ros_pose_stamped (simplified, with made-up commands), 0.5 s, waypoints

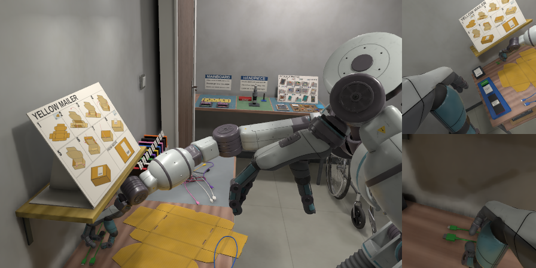R 1005 92 18, 1 38 -93, 100 -9 -2, 6, tips 24 39 133, 26 77 135, 9 54 93. L 458 449 479, 0 0 -100, -100 0 0, 119, tips 21 14 152, 30 -130 154, 6 -130 154. Base. Camera 566 998 825, 7 -94 -35, -100 -8 2
right_pose: {position: {x: 1.0046, y: 0.0923, z: 0.0182}, orientation: {x: -0.727, y: -0.660, z: -0.133, w: 0.138}}
right_gripper: {position: 0.0063}
right_thumb: {thumb_x: 0.0240, thumb_y: 0.0392, thumb_z: 0.1333}
right_index: {index_x: 0.0263, index_y: 0.0774, index_z: 0.1349}
right_middle: {middle_x: 0.0090, middle_y: 0.0543, middle_z: 0.0926}
left_pose: {position: {x: 0.4582, y: 0.4493, z: 0.4787}, orientation: {x: -0.709, y: 0.705, z: 0.001, w: 0.001}}
left_gripper: {position: 0.1190}
left_thumb: {thumb_x: 0.0214, thumb_y: 0.0135, thumb_z: 0.1519}
left_index: {index_x: 0.0299, index_y: -0.1296, index_z: 0.1536}
left_middle: {middle_x: 0.0058, middle_y: -0.1301, middle_z: 0.1545}
base: {forward: 0.0000, left: 0.0000, turn_left: 0.000}

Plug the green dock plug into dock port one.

right_pose: {position: {x: 1.0120, y: 0.0916, z: 0.0159}, orientation: {x: -0.729, y: -0.657, z: -0.138, w: 0.133}}
right_gripper: {position: 0.0060}
right_thumb: {thumb_x: 0.0243, thumb_y: 0.0390, thumb_z: 0.1333}
right_index: {index_x: 0.0263, index_y: 0.0775, index_z: 0.1350}
right_middle: {middle_x: 0.0089, middle_y: 0.0543, middle_z: 0.0927}
left_pose: {position: {x: 0.4577, y: 0.4490, z: 0.4789}, orientation: {x: -0.709, y: 0.706, z: 0.000, w: 0.000}}
